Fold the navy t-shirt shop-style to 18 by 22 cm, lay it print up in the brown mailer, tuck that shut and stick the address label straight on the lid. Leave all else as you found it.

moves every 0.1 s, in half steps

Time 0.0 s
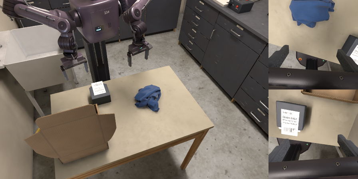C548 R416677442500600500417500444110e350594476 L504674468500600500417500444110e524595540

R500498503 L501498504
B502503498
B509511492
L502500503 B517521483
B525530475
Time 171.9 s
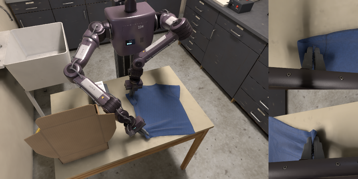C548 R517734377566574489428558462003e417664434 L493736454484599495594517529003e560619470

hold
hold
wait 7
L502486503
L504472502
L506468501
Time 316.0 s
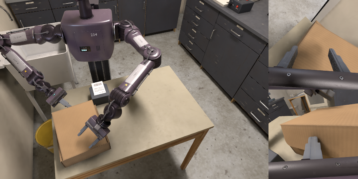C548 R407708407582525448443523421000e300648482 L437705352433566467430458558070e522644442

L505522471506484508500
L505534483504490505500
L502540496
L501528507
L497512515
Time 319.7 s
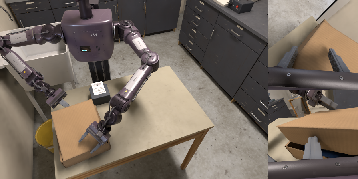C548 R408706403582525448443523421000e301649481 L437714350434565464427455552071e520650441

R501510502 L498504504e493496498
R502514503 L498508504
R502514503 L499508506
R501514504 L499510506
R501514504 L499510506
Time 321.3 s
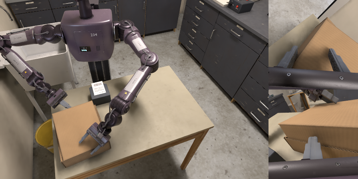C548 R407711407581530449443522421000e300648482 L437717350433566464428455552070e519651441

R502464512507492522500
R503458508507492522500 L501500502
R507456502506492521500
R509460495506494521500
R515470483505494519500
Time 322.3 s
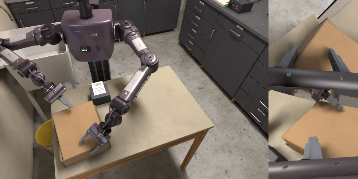C548 R413696398571560463447511416000e304650470 L437717350433565464428454552070e519651441

R507516487e512508473
R503514495
R501510502
hold
hold
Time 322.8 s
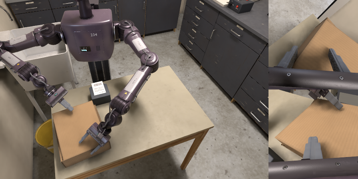C548 R414699396570561463447511416000e305651467 L437717350433565464428454552070e519651441

hold
R499510508
R497520512
R497524510
R499524508
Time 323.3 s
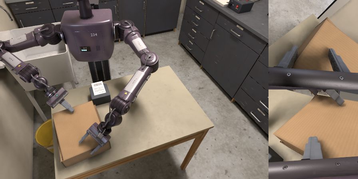C548 R413704398570561463447511416000e305652468 L437717350433565464428454552070e519651441

R498522507
R498522507
R499522506
R501522507
R501520504
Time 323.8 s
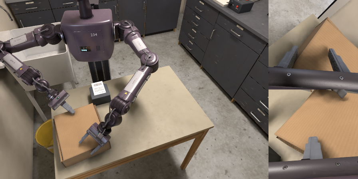C548 R413710399570561463447511416000e304653469 L437717350433565464428455552070e519651441

R500518503
R500516503
R501514504
R502512503
R502510503
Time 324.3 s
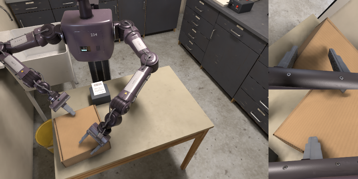C548 R413714399570561463447511416000e305654469 L437717350433565464428455552070e519651441

hold
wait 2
R501502502
R501504502
R501506502
R501506502
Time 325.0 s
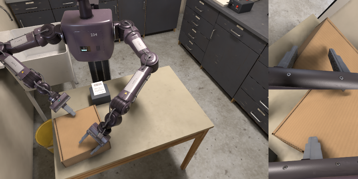C548 R413715399570561463447511416000e305655469 L437717350433565464428455552070e519651441

hold
hold
hold
R501490504
R499480506
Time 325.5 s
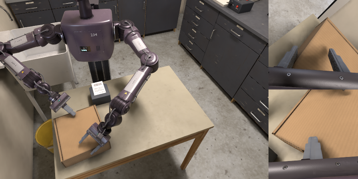C548 R412715400570561463446511416000e305655469 L437717350433565464428455552070e519651441

R498470514
R496468524
R497480518
R498492507
R501498502
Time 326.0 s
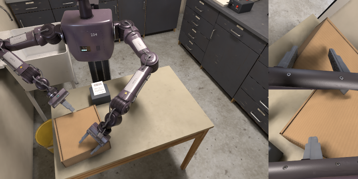C548 R411710403570561463446511416000e303651472 L437717350433565464428455552070e519651441

hold
hold
R499498508503502495500 L502494503
R498496514507506489500 L503490500
R495496519512510486500 L503486500
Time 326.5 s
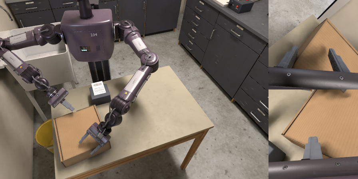C548 R411710404572559464445517418000e303651474 L437716350433565464428455552070e519651441

R491498525515512480510 L503484500
R491498527518514478506 L504482499
R492498529518514478507 L504482499
R494496528518514478500 L506484501
R494496528518514478500 L506486501
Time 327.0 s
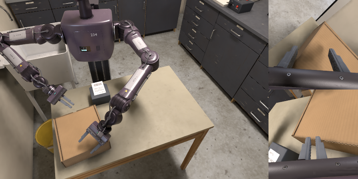C548 R408709411579550463441543432005e300646482 L438712350433565464428455552070e519649441

R492498529518514478500 L506486501
R490498529517516476504 L507486502
R492498529515514478500 L505486503
R494498531517514479503 L505486503500500500496
R494498531518514478500 L505488503499502498500
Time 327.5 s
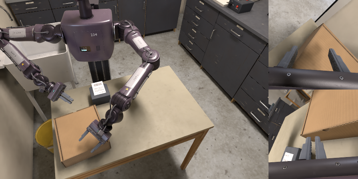C548 R406709419582539459444565449008e299640488 L439709349433566464428455552070e520648441

R494498531517514476500 L507490505498506497491
R496500534514514476500 L506490508498508497500
R499504537513514474503 L507488509496506498486
R501506537514514476500 L509488508495506497500
R503506539514514476500 L510488510496508495495
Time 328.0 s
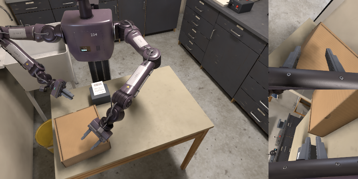C548 R405710428584526452455583467011e299639490 L440706351433567466430459558051e522645442

R504508540514516476500 L512490511496508495500
R505510539514516476505 L512490511496508495495
R505508539514514476500 L512492511496508495500
R505508539513514477500 L511492514495506497495
R507508538514516476500 L512494516495506497500
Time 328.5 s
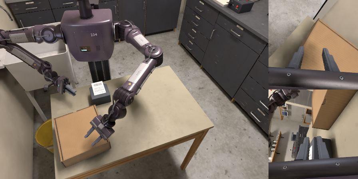C548 R405712438581514443473595485016e299645488 L443704354434568468432465565041e524642443

R510508538514516476504 L517494515496508495489
R514510550511516478500 L523496523494512492500
R520512563509516483503 L531494532491516492489e521480517
R528512570509518485500e523588490 L541494542490518490500e533476522
R534512572509518485503e532602495 L546496548490518490490
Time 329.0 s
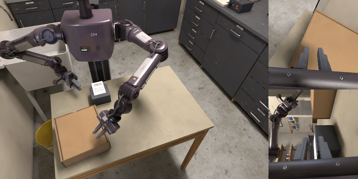C548 R410716454573507431489599498026e303663485 L451703362436571472439475576012e530638447

R540510570507518487500e541608513 L542500546491518489500
R545508564506518488500e547602540 L534500539491518489500
R549508555504516492500e546586555 L522500531491514492500
R550506547502512499500e541566562 L513502526495510494492
R541504532500508500500e531542555 L507502518496508495500
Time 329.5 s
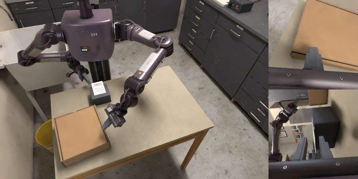C548 R423718469562505422497600503026e315688496 L458703371438574475448485584000e537635453

R528502519500504500500e520522541 L503502508498504497500
R515500509 L500502503499502498500
R504498502500500500500
hold
hold
R500500503
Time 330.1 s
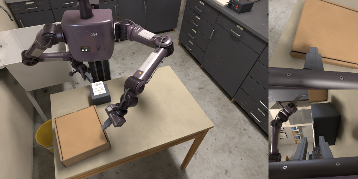C548 R426718470561505421497600503026e317691501 L458704371438575475450487585000e538635454

hold
R500500503 L500498503
R497500502 L498498504
hold
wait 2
R506500498
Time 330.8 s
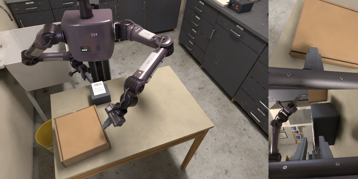C548 R425718471561505421497600503026e317691501 L458704371438575475450487585000e538635454

R512500496500500500496
R518500493
R523500490
R523500487
R523500487500500500496
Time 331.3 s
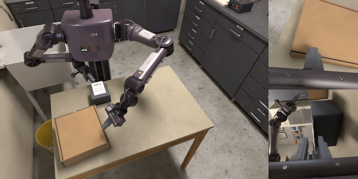C548 R430718468561505421497600503022e320695501 L458704371438575475450487585000e538635454

R523500490
R519500492
R513500494
R509498495
hold
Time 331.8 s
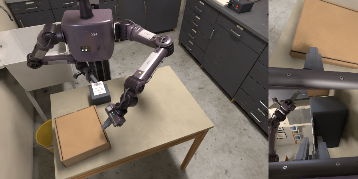C548 R435719465561505421497600503018e324698501 L458704371438575475450487585000e538634454

R501500502500500500497
R500500503500500500496
hold
hold
R498500501500500500496
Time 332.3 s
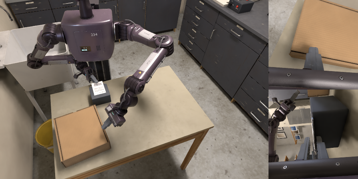C548 R435719465561505421497600503010e324698501 L458704371438575475450487585000e538634454

hold
R498498501500500500497
hold
R501500502500500500497
R501500502
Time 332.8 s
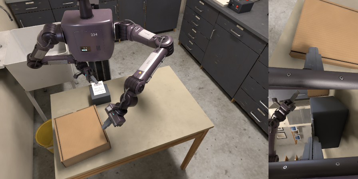C548 R435718465561505421497600504000e324698501 L458704371438575475450487585000e538635454

hold
hold
R501496502501500502500
R501494502505500503500
R501490502508500504500
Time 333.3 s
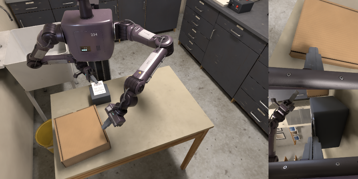C548 R435718465561508421496600507000e323698501 L458704371438575475450487585000e538635454

R501488502508500504500
R501488502509500505500
R500488503509500505500
R500492503
hold
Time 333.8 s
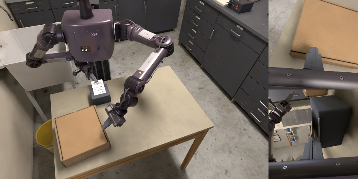C548 R435715465561515422493599513000e322696502 L458704371438575475450487585000e538635454

R500500503500500500500
hold
hold
R497492500496498498500
R490484497491498495500
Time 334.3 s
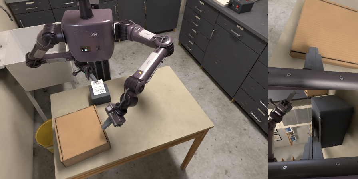C548 R435714465562513422494599511000e322696501 L458704371438575475450487585000e538634454

R475478491488498492500 L498498501
R459476484487496493500
R443482474491496495500
R434488465495496497500
R434490458496496498500
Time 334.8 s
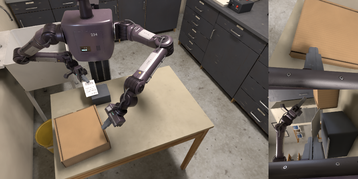C548 R421709458565503424499600503000e311683495 L458704371438575475450487585000e538634454

R437492453 L500498503
R450492443501498502500 L495500504
R462492433504496502500 L489500506
R474492426 L482502507
R483492424504498502500 L481504508
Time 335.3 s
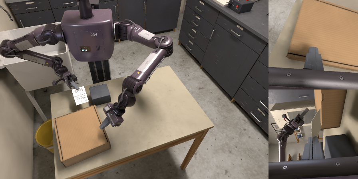C548 R410708439567505426498600505000e302663488 L455705372438575475450487585000e537635453

R490494423505498503500 L479504509
R496496424505498503500 L478502507
R502498422505498503500 L475504510
R506498421508498504500 L472506510
R510498423508498504500 L470506511
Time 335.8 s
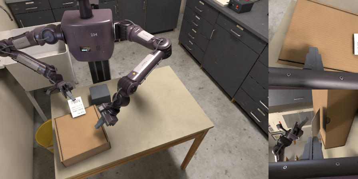C548 R410707417568512428495599511000e302658483 L448706374438575475450487585000e535636451

R513498423509500505500 L470506511
R517498425511500504500e508510468 L470506511
R518500427511498504500 L472504510
R521504430509498505500 L476504509
R523508439507500505500 L481504508
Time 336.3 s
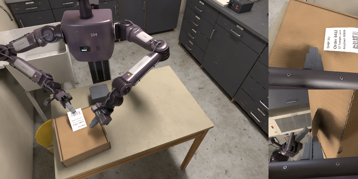C548 R415708396568521430490598520000e304662475 L440708376438575475450487585000e532638449

R519508457505500503500 L489502506
R514508476 L495500504
R508504491 L498498504
hold
R500498503
hold
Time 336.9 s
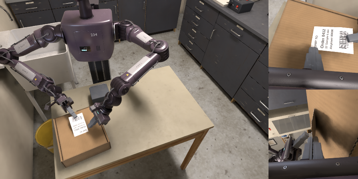C548 R418709391568523431489597522000e307666471 L439708376438575475450487585000e532638448

hold
hold
hold
L504498502
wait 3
R501500502 L491500502e492494493
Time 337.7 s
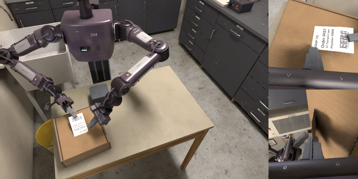C548 R418709391568523431489597522000e307666471 L439708376438575475450487585000e532638448

R500502503 L484502502
R500502503 L474502503
R500504503 L468504502
R501506504 L466504502
R502504503 L464504500
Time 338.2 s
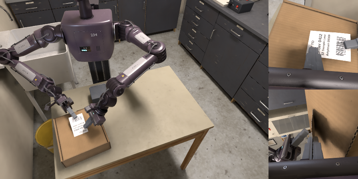C548 R417711391568523430489597522000e307667472 L432710376438575475450487585000e527638445

R502504503 L466506502
L466508502
R501502504 L472510500
L478514502
R501500502 L487514503
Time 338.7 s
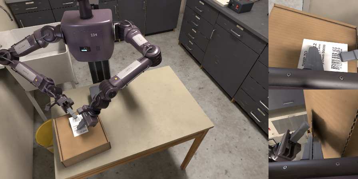C548 R417712391568523431490597522000e307667472 L423713375438575475450487585000e521641441

L496512501
L501510502
L502508503
L502506503
L501504502
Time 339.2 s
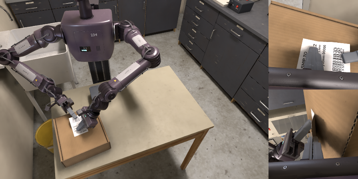C548 R417712391568523431489597522000e307667472 L422716375438575475450487585000e520642441

hold
hold
R502496503500500500510 L501504502
hold
hold
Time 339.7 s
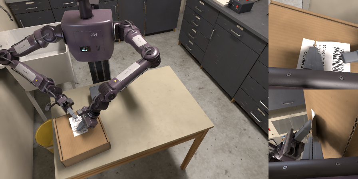C548 R417712391568523430489597522002e307667471 L422716376438574475450487585000e520643441

hold
R500498503
hold
R498498507
R494498512
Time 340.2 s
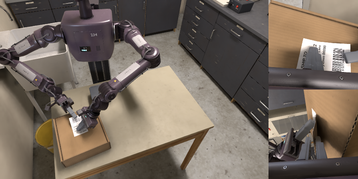C548 R417711391568523430490597522010e307667472 L422716376438575475450487585000e520643441

R490500516
R487500518
R485498522
R483496526
R481494528
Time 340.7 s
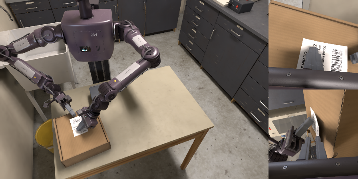C548 R413711397568523430490597522010e304663476 L422716376438575475450487585000e520643441

R483492526
R490494516
hold
R501500502
hold
hold
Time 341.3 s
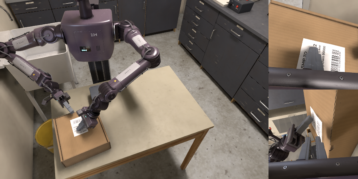C548 R410710400568523430490597522010e303659478 L422716376438575475450487585000e520643441

hold
hold
R503498500
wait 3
L501496502
L501490504e497490500
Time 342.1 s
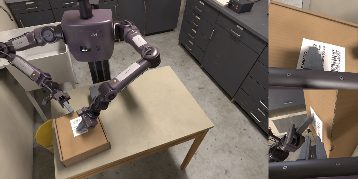C548 R410710400568523430490597522010e303659478 L422716376438575475450487585000e520643441

L494486518e500486500
L486486534
L485494542
L486502540
L490506523
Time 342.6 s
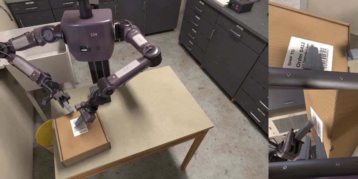C548 R410710400568523430490597522010e303659478 L418714383438575475450487585000e522641442

L499510508
L501510502
L501508502
hold
L502504503
